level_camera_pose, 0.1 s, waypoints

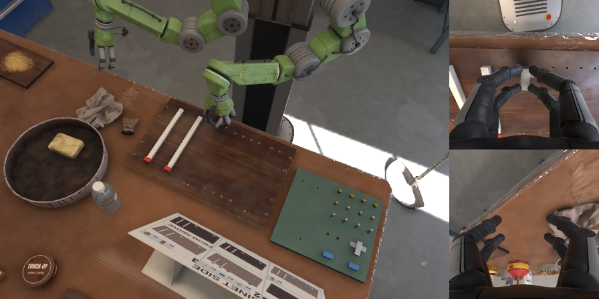R -447 969 943, -30 94 -16, 50 1 -87, 72, tips 18 -44 146, 18 44 146, -18 44 146, -18 -44 146. L 8 998 686, 2 100 2, 90 -1 -43, 9, tips 18 15 145, 18 -10 146, -18 -11 145, -18 14 146. Base. Camera 1064, 2 87 50, 100 -3 0
R388742486470594484550501413072t500500500i500500500m500500500r500500500 L502750422502600502590499457009t500500500i500500500m500500500r500500500 B500500500

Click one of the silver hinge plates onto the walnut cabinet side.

R388742486470594484550501413073 L502753422501600503590500457000t500478489i500533479m500531481r500467481 B500500501
